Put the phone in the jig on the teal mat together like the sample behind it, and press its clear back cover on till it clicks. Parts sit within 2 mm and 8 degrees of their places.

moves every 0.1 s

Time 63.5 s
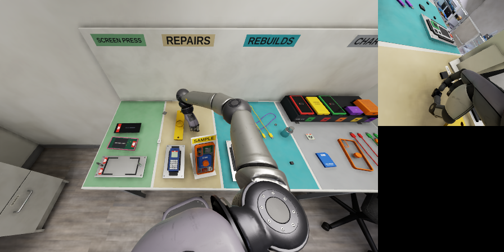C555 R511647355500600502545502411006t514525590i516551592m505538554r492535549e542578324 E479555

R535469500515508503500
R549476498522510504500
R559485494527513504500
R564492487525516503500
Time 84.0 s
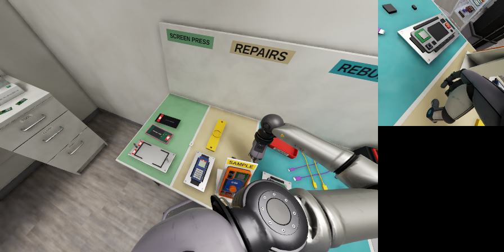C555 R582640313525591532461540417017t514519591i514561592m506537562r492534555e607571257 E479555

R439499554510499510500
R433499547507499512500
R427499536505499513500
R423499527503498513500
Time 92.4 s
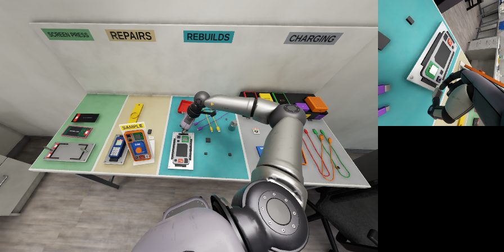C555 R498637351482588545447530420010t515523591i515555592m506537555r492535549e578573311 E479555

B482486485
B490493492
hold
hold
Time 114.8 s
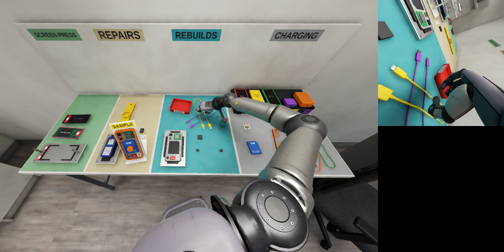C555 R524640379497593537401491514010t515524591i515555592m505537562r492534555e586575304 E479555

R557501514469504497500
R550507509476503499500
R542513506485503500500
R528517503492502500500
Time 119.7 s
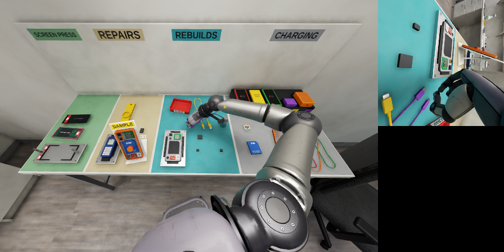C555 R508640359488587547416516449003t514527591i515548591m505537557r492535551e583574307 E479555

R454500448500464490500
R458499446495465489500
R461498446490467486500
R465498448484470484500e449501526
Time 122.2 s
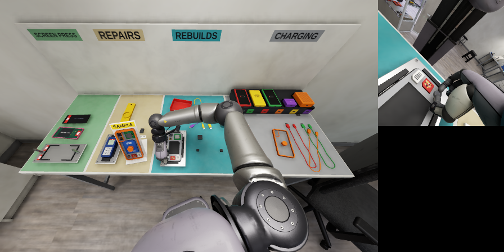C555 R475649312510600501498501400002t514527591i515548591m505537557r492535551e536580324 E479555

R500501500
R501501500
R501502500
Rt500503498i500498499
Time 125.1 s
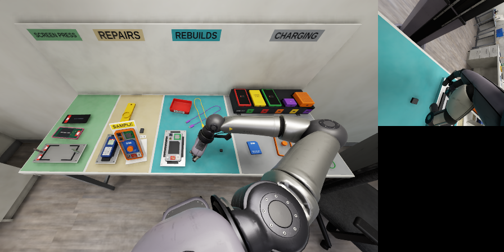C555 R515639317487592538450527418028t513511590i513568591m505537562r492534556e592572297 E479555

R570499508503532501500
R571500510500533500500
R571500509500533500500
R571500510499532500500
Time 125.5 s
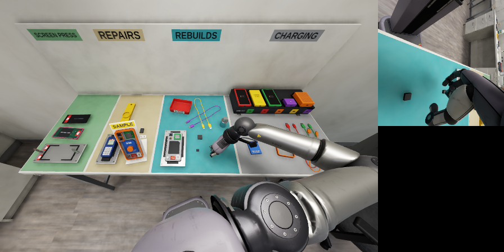C555 R539639321501591541422527443028t513511590i513567591m505537562r492534556e605573271 E479555

R571499510496531500500e509500445
R571499511491530502500e504498461
R569499512484528504500e502499478
R566499513479526507500
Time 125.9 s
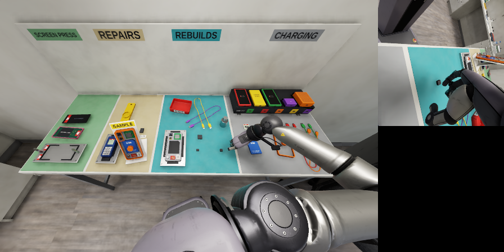C555 R564639324511596527406519470028t513511590i513567591m505537562r492534556e607573256 E479555

R562499513478523510500
R557500512480519511500
R551503510485516509500
R543506508490512506500
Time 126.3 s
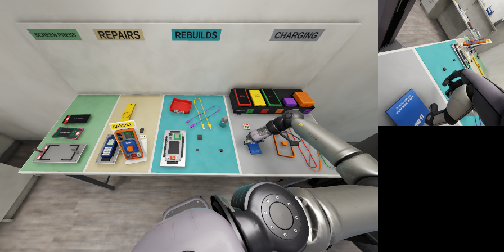C555 R583640326502600504401502489028t513511590i513567591m505537562r492534556e606574259 E479555

R530511505494508503500
R518513503
R508510501499502500500
hold
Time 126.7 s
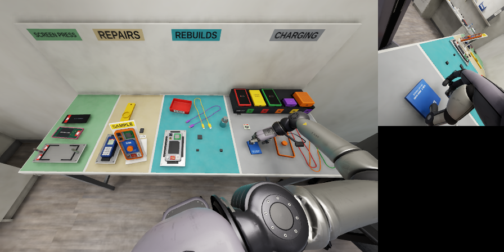C555 R589644327500600500400500495028t513511590i513567591m505537562r492534556e606575263 E479555

hold
R499500500
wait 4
R498499500
hold
hold
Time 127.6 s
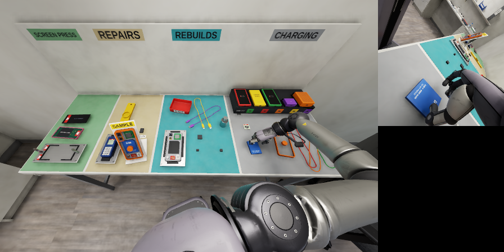C555 R589644327500600500400500495028t513511590i513567591m505537562r492534556e606575263 E479555

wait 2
Rt501498503i500503504m500500504
Rt502493509i501510511m499504519
Rt501486513i504517513m499519536
Rt501482509i504516508m500546537
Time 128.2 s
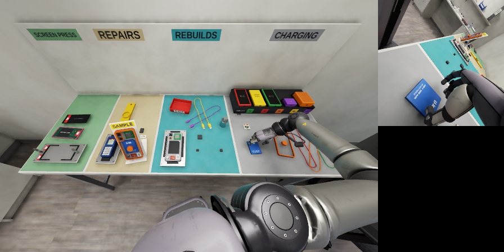C555 R589644327500600500400500495037t514507597i513575600m505537574r492534556e606575263 E479555

Rt500485504i505507503m501548523
Rt499493501i504504500m501533507
Rt498497500m501515500
hold
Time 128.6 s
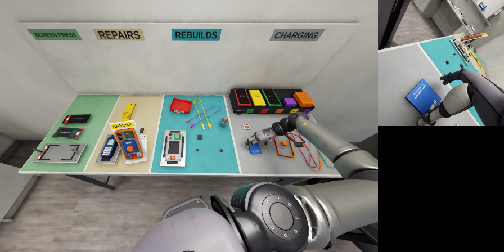C555 R589644327500600500400500495081t514490604i519588605m505586605r492534556e606575263 E479555

R499501500t499504501i501496501m500495500
R499507500t500510501i500491501m500494500
R499514500t500506501i500498500m500497500r500500499
R499517500m500498500r499500500
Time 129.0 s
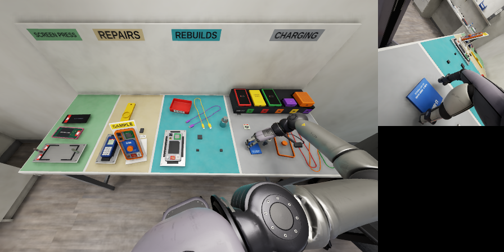C555 R589645327500600500400500495072t513497605i520579607m505583605r492534556e606575264 E479555

R499517500t500503500i500499498m500495500
R499513500m500495500
R499509500t500501500i500500499m500499500
R499505500t500505500i500505500m500497500r501500499
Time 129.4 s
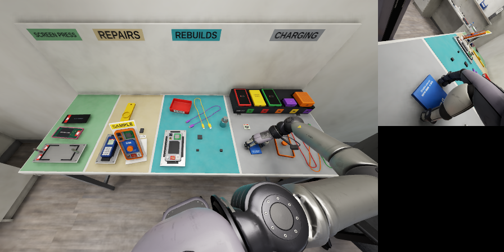C555 R589651327500600500400500495066t513500605i519578606m505579605r491534555e606575266 E479555

Rt500501500i501500500m500498500r501500500
Rt500502500
Rt500505500i500495499m500496500r500500498
Rt500510500i499495500m500494500
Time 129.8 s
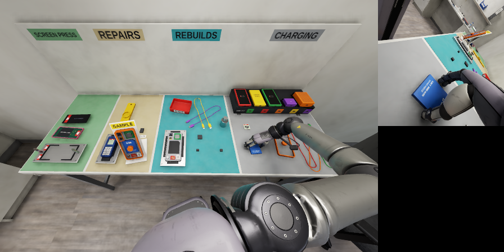C555 R589651327500600500400500495062t513503605i520576606m505578605r492534554e606575266 E479555

Rt500511500i499495500m500493500
Rt500511500i500495500m500493500r500500498
Rt500510500i500494500m500494500r500500498
Rt500510499m500494499r500500498
Ri500495500m500494499r500500498
Rt500511499i500495500r500500498
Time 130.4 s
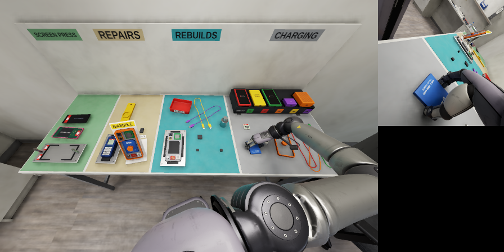C555 R589651327500600500400500495052t513508605i520573606m505572605r492534551e606575266 E479555

Ri500494500m500494500r500500498
R499497500
R499491500t501512499r500501498
R497481500
R492472499
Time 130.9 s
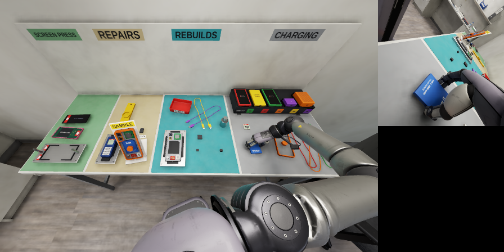C555 R589649327500600500400500495052t513508605i520572606m505572605r492535548e606575265 E479555

R482467499
R469466499m500493499r500501499
R454472499500501500500
R440482499e500496502
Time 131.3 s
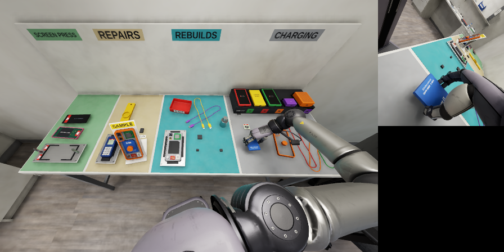C555 R583640327500600500400500495052t513508605i520572606m506572605r492536547e606575261 E479555

R429491499500502500500e499496509
R422497499e498495518
R418498499500502500500
R418499498500502501500
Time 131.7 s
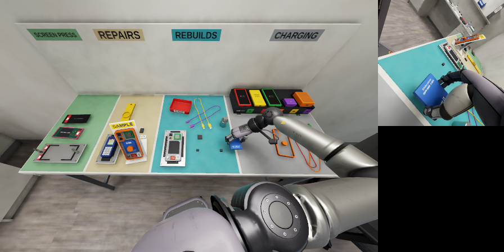C555 R556637328501600500400501497052t513508605i520572606m506572605r492536547e606573266 E479555

R417499498500502501500
R417500498500502501500
R417500498500502500500
R417499498500502500500
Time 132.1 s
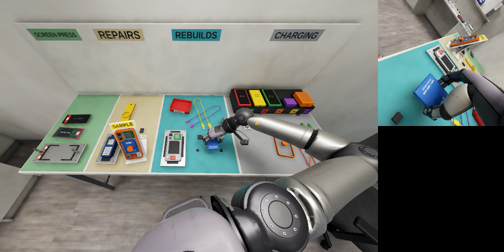C555 R528637327501600500400501499052t513508605i520572606m506572605r492536547e602573281 E479555

R418499498500502501500
R420499498500502501500
R426500499
R433502499
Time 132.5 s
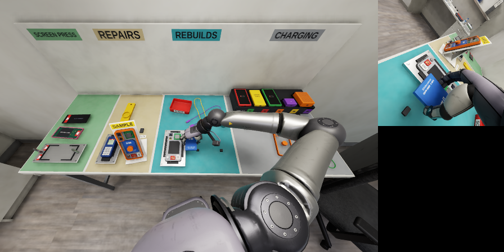C555 R502637327501600499400501501052t513508605i520572606m506572605r492536547e590571300 E479555

R443506499501501500500
R453511499e463505529
R466515499
R480517499500501501500
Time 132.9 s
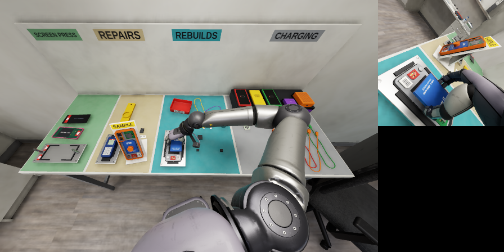C555 R487639327501600500400501502052t513508605i520572606m506572605r492536547e577572312 E479555

R491514499
R497509499
hold
hold
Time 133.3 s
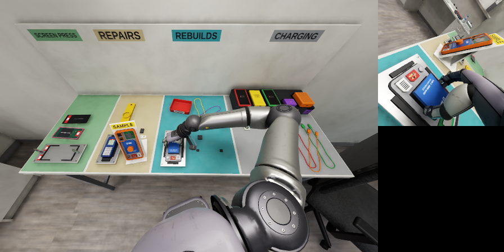C555 R483645327500600500400500503052t513508605i520572606m506572605r492536547e574575314 E479555

hold
R499500498505499500500e508521493
R499502497510499501500e513544484
R502503498511500500500e516549480
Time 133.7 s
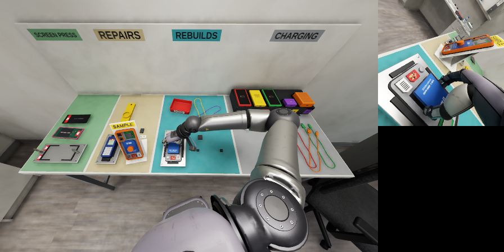C555 R483644327500600504400499502052t513508605i520572606m506572605r492536547e576580312 E479555

R504503501508501500500
hold
R499501501502501500500
R498501499e500505498
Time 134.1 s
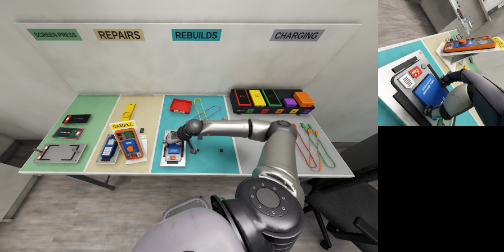C555 R484645327500599511400499503052t513508605i520572606m506572605r492536547e578588308 E479555

R499501496e500507497
Re501506497
R500500497498500500500
R499500499497500500500t500506500i500497500m500497500
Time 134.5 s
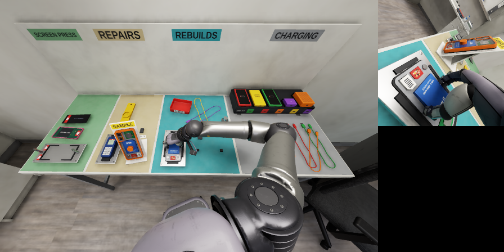C555 R483646327500599511400499503052t513508605i520572606m506572605r492536547e578590308 E479555

Rt501500500i500499500m500499500
Rt500498500i500502500m500502500
Rt500498500i500503500m500503500
Rt500497500i500504500m500504500
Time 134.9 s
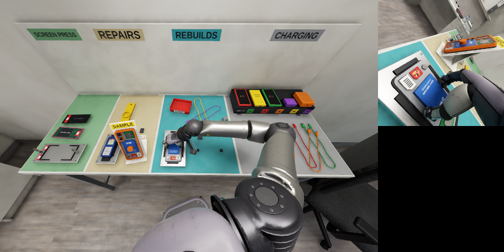C555 R483646327500600509400499503056t513506605i520574606m506574605r492536547e578590308 E479555

Rt500496500r500499502
Ri500501500r500499504
R500500500t499498500r500498505
Rr500499505
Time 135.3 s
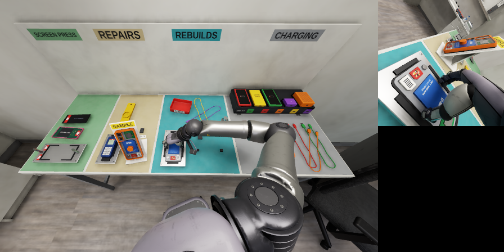C555 R483646327500600508400499503062t513502605i520576606m506577605r492535550e578590308 E479555

Rr500499504
Rr500500503
Rr500500502
hold
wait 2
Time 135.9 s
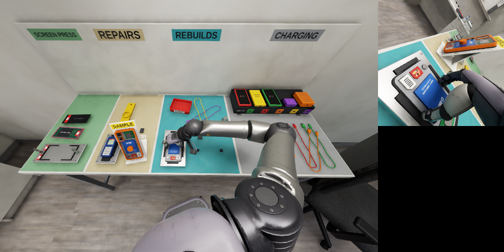C555 R484646327500600508400499503062t513502605i520576606m506577605r492534555e578590308 E479555

hold
R500500498
hold
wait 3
R499492500
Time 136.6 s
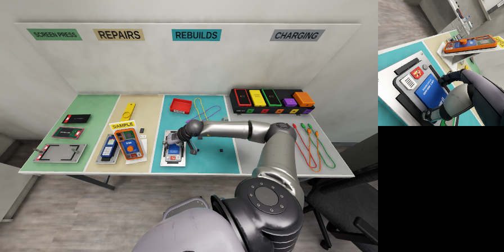C555 R484646326500600508400499503062t513502605i520576606m506577605r492534555e578590308 E479555

R501485500500499500500
R510478500501494500500
R520476500503487500500t500504500i500497500m500496500
R533479500506479501500t500511500i500490500m500488500
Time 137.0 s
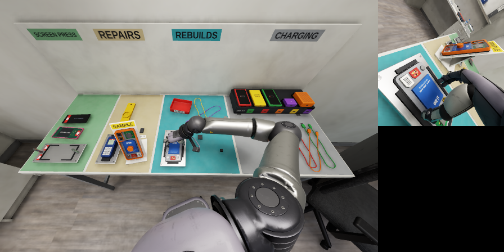C555 R486641326499600509400499499062t513502605i520576606m506577605r492534555e581586306 E479555

R543485500510473502500t500511500i500490500
R549492500514468502500t500501500i500501500m500499500
R551496499518464500500t500506499i500498499m499497499r500500499
R550499499520462496500t500499500i500499500m500499500r500500501
